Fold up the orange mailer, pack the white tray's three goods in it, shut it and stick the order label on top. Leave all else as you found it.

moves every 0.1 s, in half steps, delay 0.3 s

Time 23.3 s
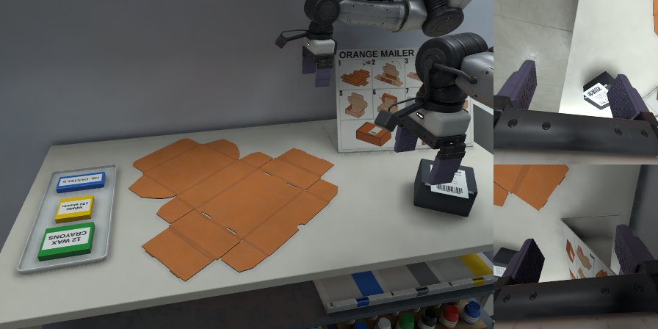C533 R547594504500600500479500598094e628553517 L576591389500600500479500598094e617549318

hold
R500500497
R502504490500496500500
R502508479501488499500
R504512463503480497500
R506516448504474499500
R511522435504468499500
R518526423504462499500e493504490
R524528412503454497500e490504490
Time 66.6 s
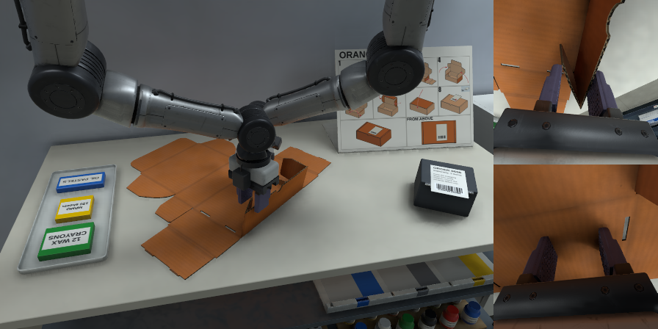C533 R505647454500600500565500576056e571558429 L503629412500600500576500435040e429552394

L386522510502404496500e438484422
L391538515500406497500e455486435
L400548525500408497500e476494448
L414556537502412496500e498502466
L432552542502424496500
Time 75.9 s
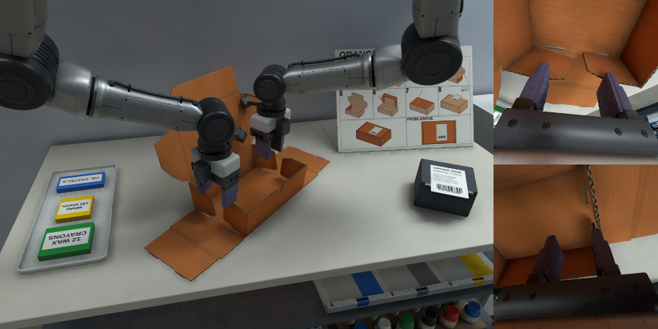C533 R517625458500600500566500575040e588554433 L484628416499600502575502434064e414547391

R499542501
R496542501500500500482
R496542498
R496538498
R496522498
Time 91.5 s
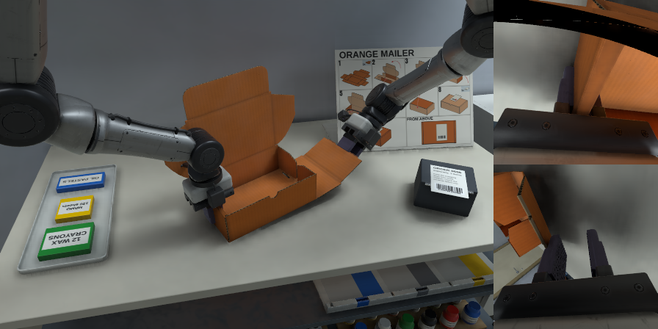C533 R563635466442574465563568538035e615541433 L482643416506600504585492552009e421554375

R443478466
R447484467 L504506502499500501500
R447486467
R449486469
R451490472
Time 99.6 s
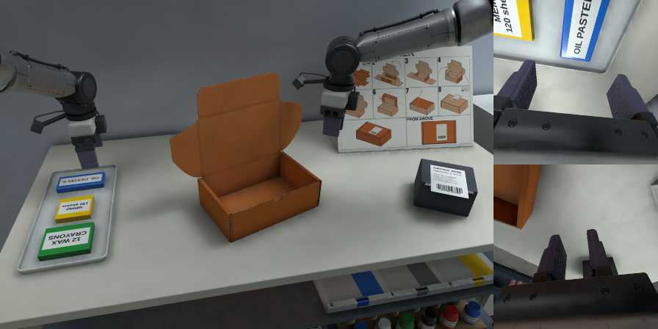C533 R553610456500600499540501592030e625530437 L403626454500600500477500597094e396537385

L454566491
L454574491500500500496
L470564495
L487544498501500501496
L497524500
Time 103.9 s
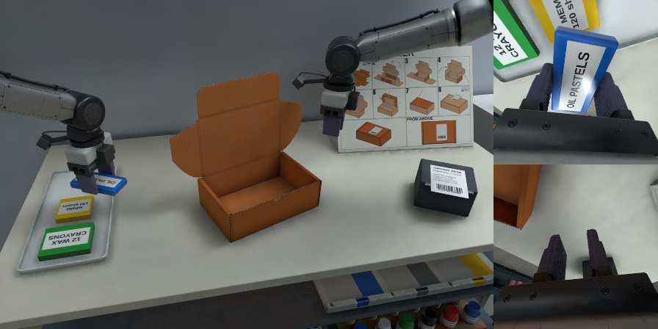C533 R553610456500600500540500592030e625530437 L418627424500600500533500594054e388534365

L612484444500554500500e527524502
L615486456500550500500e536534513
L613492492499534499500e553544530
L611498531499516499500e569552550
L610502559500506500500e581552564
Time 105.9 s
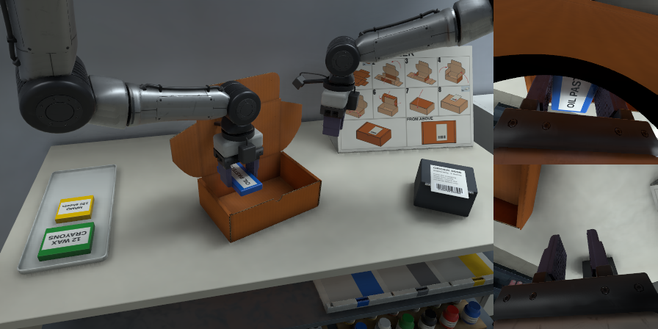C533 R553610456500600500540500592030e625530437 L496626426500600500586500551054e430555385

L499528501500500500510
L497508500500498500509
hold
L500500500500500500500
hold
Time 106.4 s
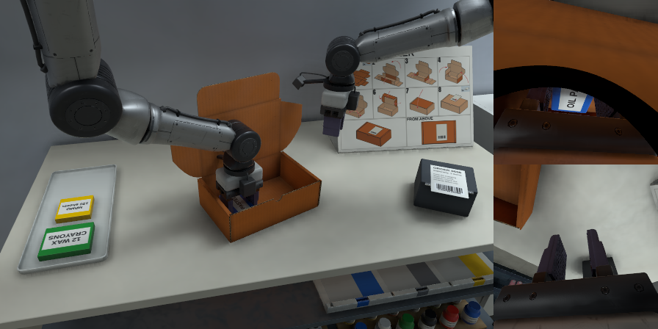C533 R553610456500600500540500592030e625531437 L496645426500600500586500551054e439557386

hold
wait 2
L503462503
L506424503
L503404503e456490500
L494402497500500500531e455488501
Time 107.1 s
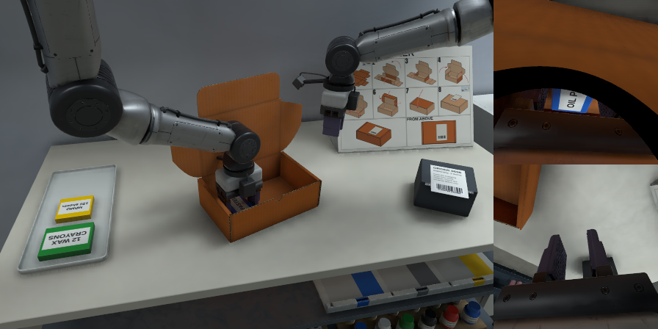C533 R553610456500600500540500592030e625530437 L496646426500600500586500551063e439557386

L467428479e440486482
L434462455e423484462
L407488439e411478446
L397498434e409470438
L395502431e410464433
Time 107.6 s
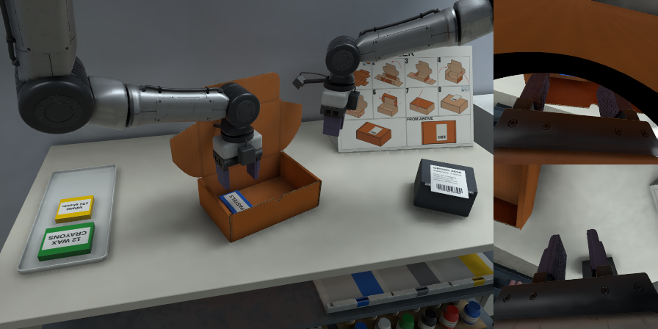C533 R553610457500600500540500592030e625530437 L494623425500600500586500551063e426554384

L396504433e414458435
L399504439500492500500e424454437
L403504451500482500500e435452440
L408504471500462500500e451460447
L414506490500442500500e465468454
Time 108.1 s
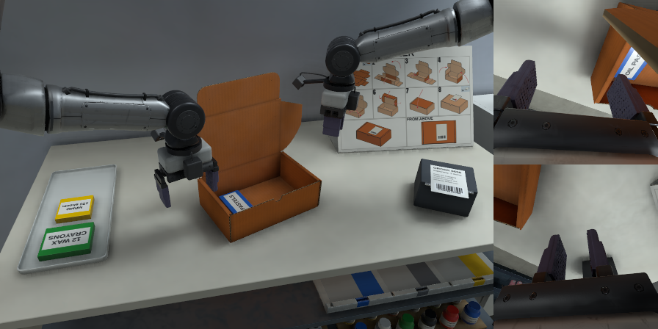C533 R553610456500600500540500592030e625531437 L467622407500600500586500551094e403546367

L418508500500432500500e476474460
L419508502499428501500e480476464
L419508504499428501500
L421508506500428500500
L422508504500430500500
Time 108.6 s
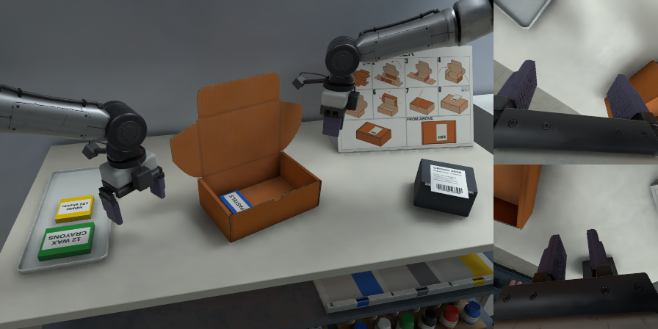C533 R553610456500600500540500592030e625530437 L443623400500600500558500581094e390535353

L426506503501436501500
L440504504501448501500
L458504501500462500500e492490494
L477502502500480500500
hold
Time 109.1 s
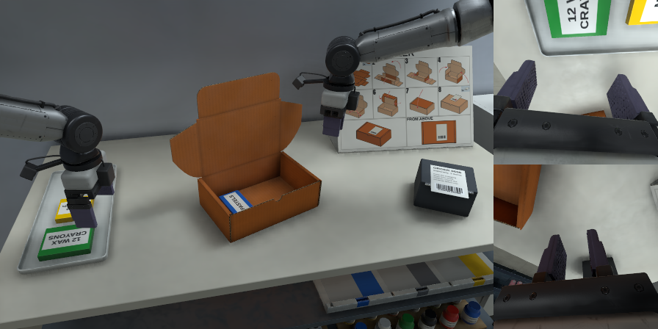C533 R553610456500600500540500592030e625530437 L421625401500600500496500600094e387531345

L500500500
L501500499500500500500
L500500500
L497504500
L482524495
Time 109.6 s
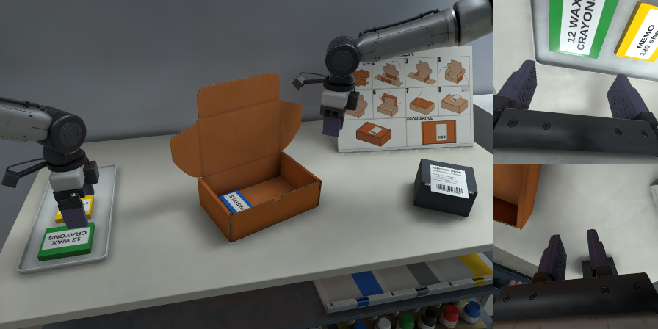C533 R553610456500600500540500592030e625530437 L415626402500600500478500597094e386529345

L464546490
L454566486
L452574487
L471564492
L486544497
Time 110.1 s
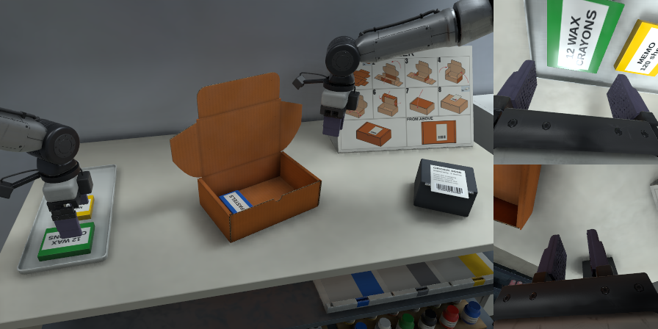C533 R553610456500600500540500592030e625531437 L410633400500600500478500597094e387530345

L497522500
hold
hold
L499500499500500500496
hold
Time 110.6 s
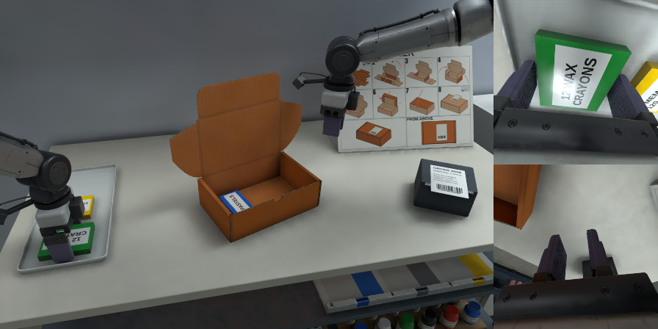C533 R553610456500600500540500592030e625531437 L405646399500600500478500597094e392536349

L500500500
hold
L500500500500500500496
L500500500
L500500500500500500496
hold
L500500500500500500496
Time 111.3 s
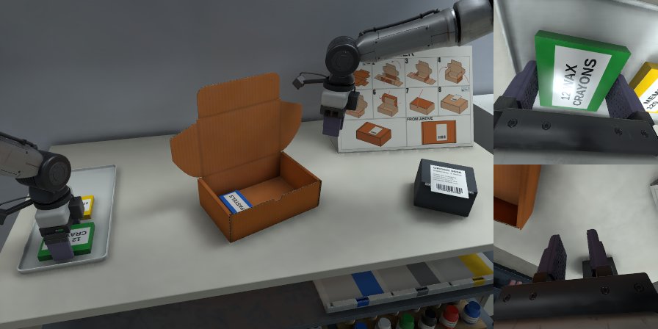C533 R553610456500600500540500592030e625531437 L404646398500600500478500597086e392536349

hold
L500500500500500500496
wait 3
L506466500500502500500e479478492
L514434500500510500500
L541432500500532500500
L576448500500554500500
L603462502500568500500
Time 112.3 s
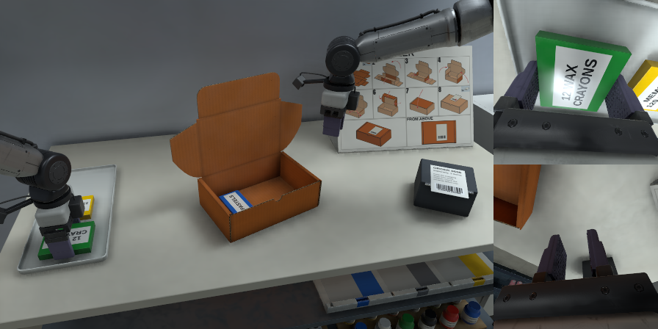C533 R553610456500600500540500592030e625531437 L405643399500600500478500598084e390534348

L607468504500572500500
L607470504499574499500e510518531
L609470502499576499500e514520539
L607470504500576500500e521526540
L609472505500572500500e528532545
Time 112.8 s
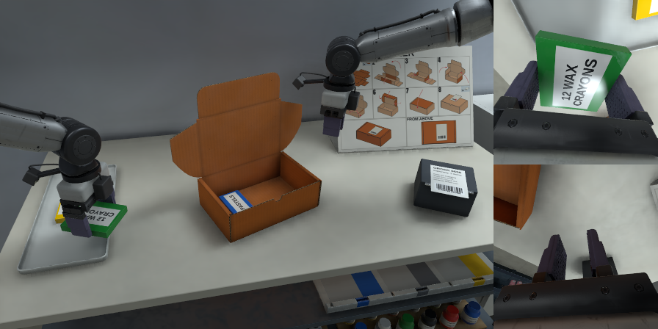C533 R553610456500600500540500592030e625530437 L425629399499600500528500596084e387532347

L607478518500558500500e541540552
L609486535500540500500e556546560
L610496553499520499500e571550565
L611502563e584550566
L610502567e593546567
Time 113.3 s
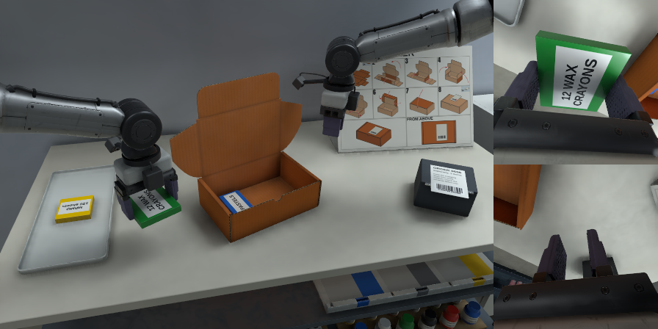C533 R553610456500600500540500592030e625531437 L455622401500600500581500558084e394540359

L609502570e597538568
L609502570e601530567
L610502567e604522564
L604502564e603512560
L596502561e599504556
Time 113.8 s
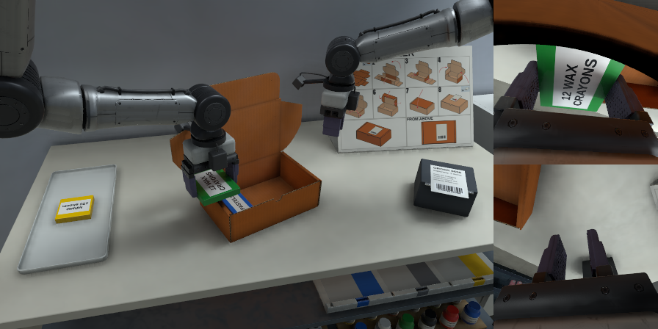C533 R553610456500600500540500592030e625531437 L484622418500600500586500551084e417552378

L580500551e583500545
L560500537e563498532
L531500518e533496518
L508498506
hold
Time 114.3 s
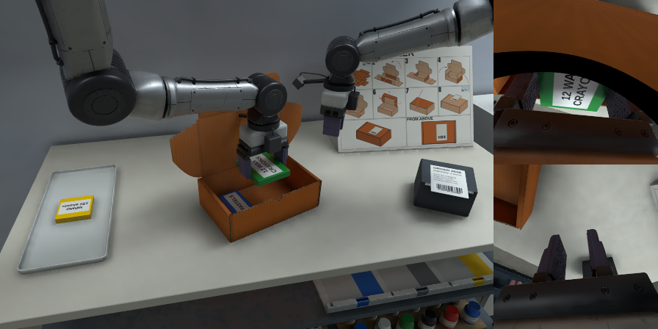C533 R553610456500600500540500592030e625531437 L511622435500600500586500551084e444555393

hold
L500542500500500500490
L500586500
L501602499
L501592499
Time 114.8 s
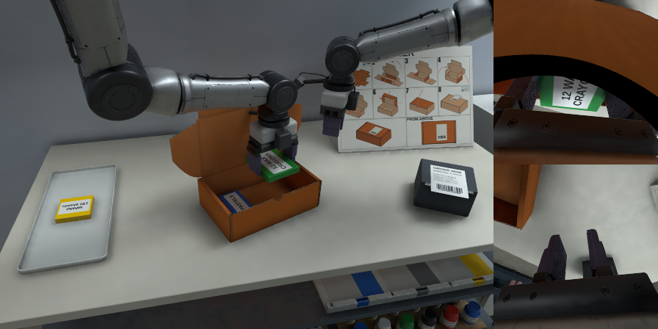C533 R553610456500600500540500592030e625530437 L515622437500600500586500551084e448554396

L500560500
L499528499500500500510
hold
L500502500
hold
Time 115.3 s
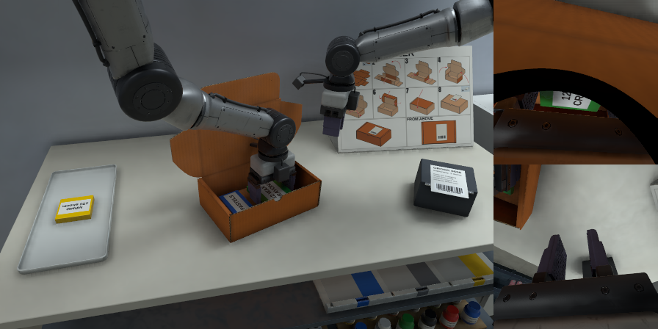C533 R553610456500600500540500592030e625530437 L515645437500600500586500551084e461555396

hold
hold
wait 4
L496460498e462504500
L493418496e432506495
L482396492e422502490
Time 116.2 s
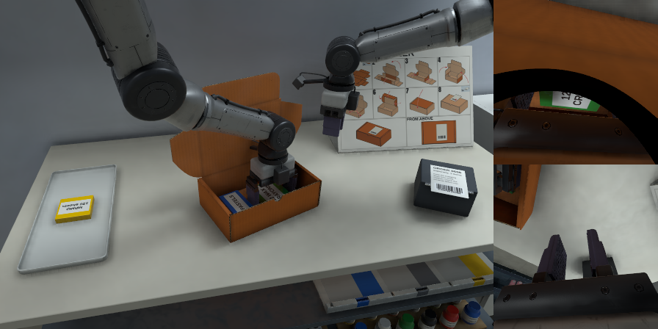C533 R553610456500600500540500592030e625530437 L515646437500600499586500551094e461554396

L472398482e423500485
L440432463500500500500e409500470
L408472443e396498450
L388494430e389492437
L384500425e389484431
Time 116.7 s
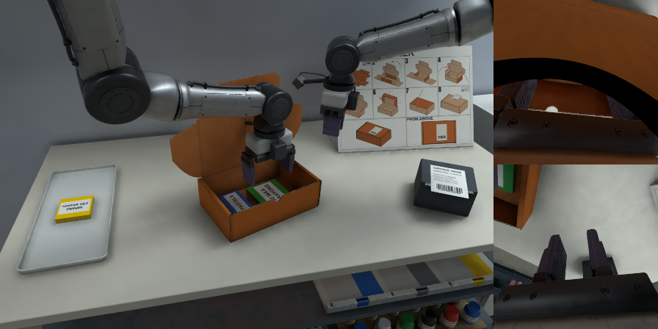C533 R553610456500600500540500592030e625530437 L512626435500600500586500551094e446555394

L384502425e392474429
L384504425e398466429
L384504425e402458430
L385502430e407450433
L383504451500504500500e417444446
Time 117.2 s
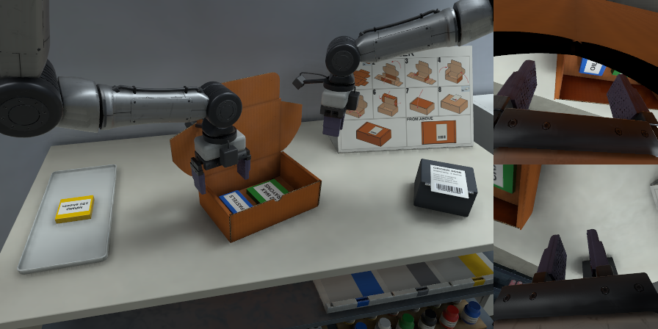C533 R553610456500600500540500592030e625530437 L484622418500600500586500551094e417552377

L378506475500508500500e425440464
L374506506500514500500e433440486
L370508528500518500500e440442504
L370508540500520500500e449446512
L371508538500520500500e457450513
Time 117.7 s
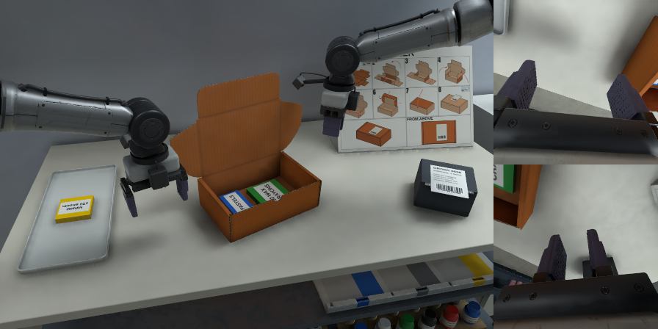C533 R553610456500600500540500592030e625530437 L452623402500600500587500548094e392538361

L374508535500520500500e466458513
L383508533499518501500e473464515
L406506528501514501500e481474515
L430504522501510501500
L463502510500506500500
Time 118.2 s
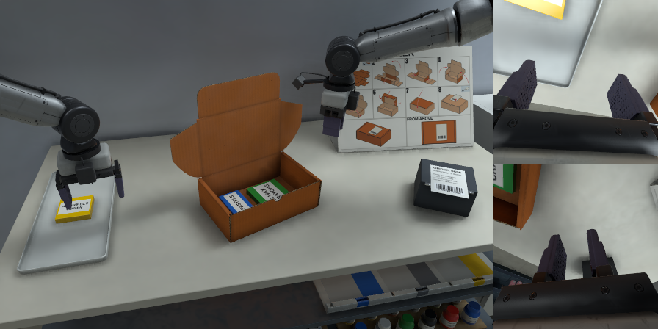C533 R553610456500600500540500592030e625530437 L417625411501600500595499532094e379524363

L489500502
hold
hold
L497524517
L492550535499502501500
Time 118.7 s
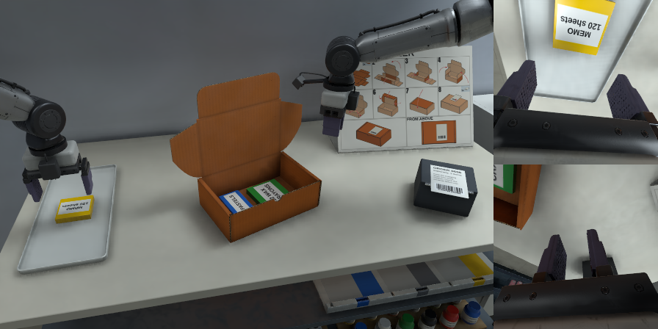C533 R553610456500600500540500592030e625531437 L401626415500600500597499524094e376519366

L491570546
L491574544
L495562527
L497544511
L499522501
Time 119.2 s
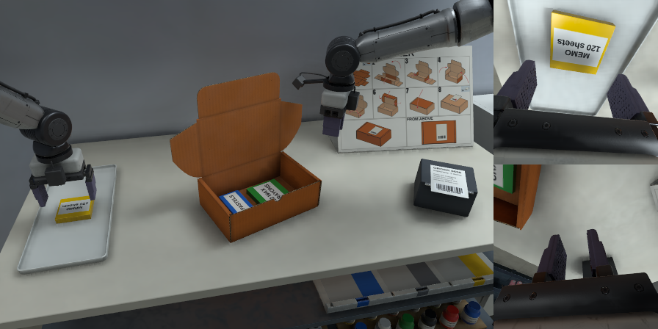C533 R553610456500600500540500592030e625531437 L399636422500600500597500523094e382526373

L499506499
hold
L500500500500500500496
hold
L500500500
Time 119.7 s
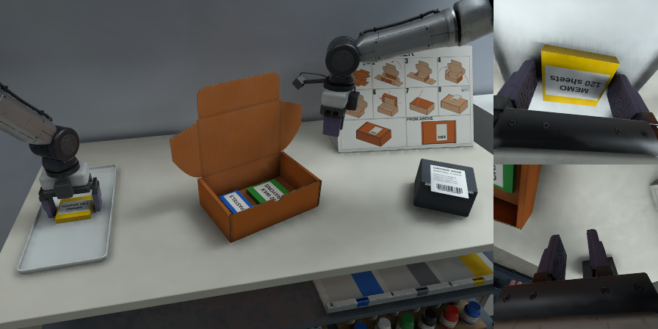C533 R553610456500600500540500592030e625531437 L398646425500600500597500523094e389533379

hold
L500500500500500500496
L500500500500500500496
L500500500500500500496
L500500500500500500496
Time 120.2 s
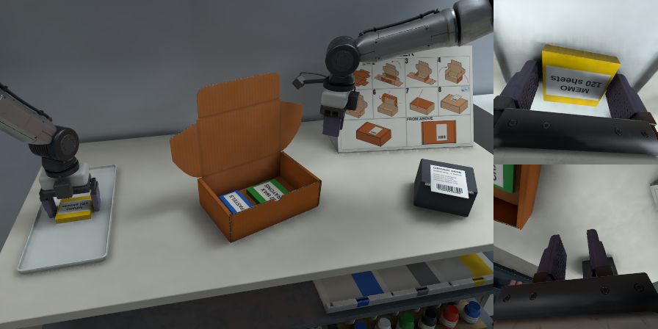C533 R553610456500600500540500592030e625531437 L398646425500600500597500523088e389533379

L500500500500500500496
L500500500500500500496
L500500500500500500496
L500500500500500500496
L500500500500500500496
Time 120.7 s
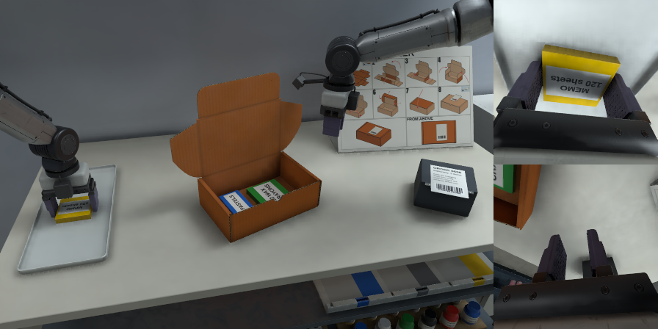C533 R553610456500600500540500592030e625531437 L398646425500600500597500523078e389533379

hold
L500500500500500500496
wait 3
L506466497
L516434493500498500500
L545432477500492500500e463464466
L585448462500486500500
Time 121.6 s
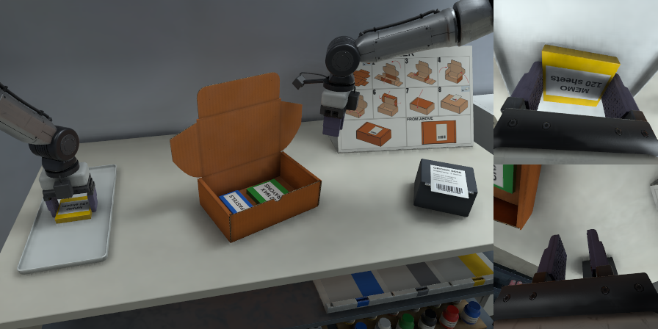C533 R553610456500600500540500592030e625531437 L399645425500600500597500523075e389533379

L612462450500484500500
L619470446501482499500
L618472447501482499500
L619472449499482499500
L621472447499482499500e530534480
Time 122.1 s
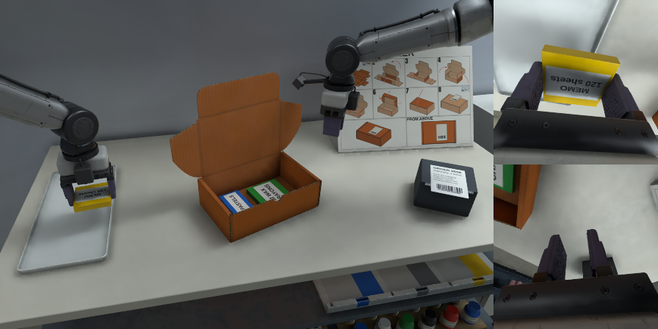C533 R553610456500600500540500592030e625530437 L418630416499600500595501533075e382527369

L619472452500482500500e537538484
L617478470500486500500e550546497
L616484498500490500500e562552516
L614494533500494500500e575554542
L613500559e587552561
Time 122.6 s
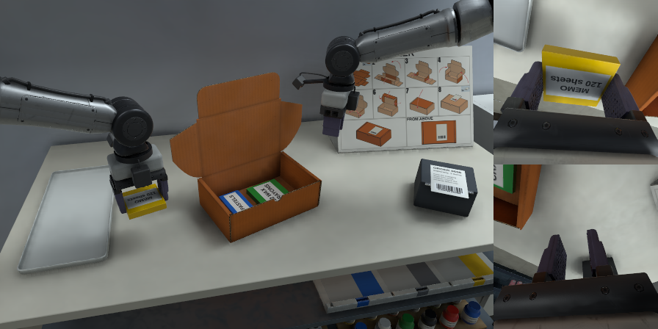C533 R553610456500600500540500592030e625531437 L450622403500600500588500548075e390536362

L611502572e594548568
L611502572e598540570
L612504570e602532568
L612504570e607522567
L608502566e605514563
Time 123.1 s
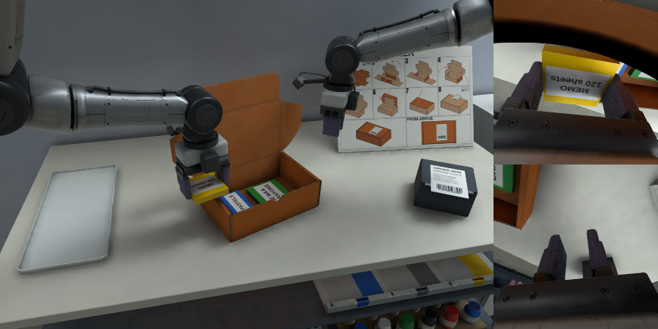C533 R553610456500600500540500592030e625530437 L481621416500600500586500551075e411550374

L598500561e599504556
L580500551e583500545
L561500539e564496533
L532500519
hold
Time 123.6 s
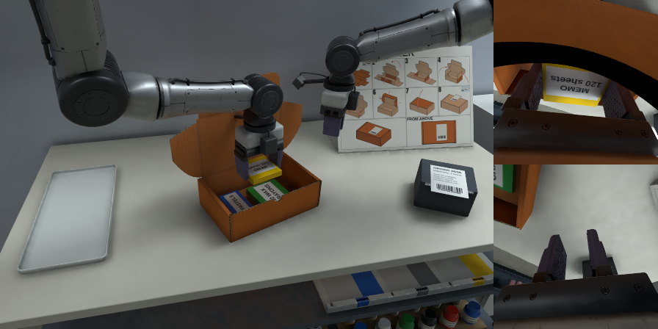C533 R553610456500600500540500592030e625531437 L509622434500600500586500551075e439555392

hold
hold
L501536501500500500490
L500570500
L500582497
